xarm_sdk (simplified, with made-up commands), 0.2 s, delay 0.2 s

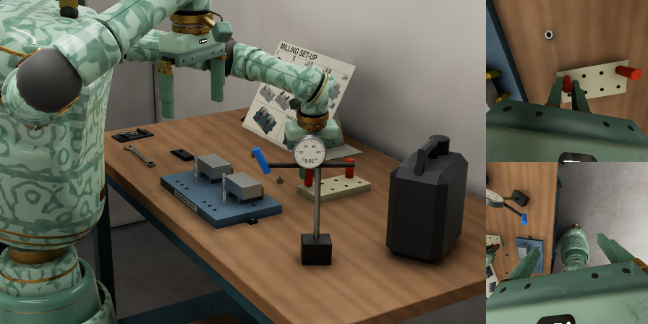R 397 -334 332, -1 0 -100, -61 -79 0, 110. L 613 61 54, -2 16 -99, 99 17 0, 18. Base. Camera 525 -1628 716, -3 93 -35, 100 3 -1
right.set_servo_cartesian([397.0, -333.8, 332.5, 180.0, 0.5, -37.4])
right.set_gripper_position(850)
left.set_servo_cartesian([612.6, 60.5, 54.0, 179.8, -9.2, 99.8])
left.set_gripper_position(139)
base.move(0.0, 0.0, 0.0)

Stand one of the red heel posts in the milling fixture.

right.set_servo_cartesian([396.7, -333.8, 332.8, 180.0, 0.5, -37.4])
left.set_servo_cartesian([560.9, 51.5, 101.9, 179.8, -8.5, 97.7])
left.set_gripper_position(0)
base.move(0.0, 0.1, 0.0)
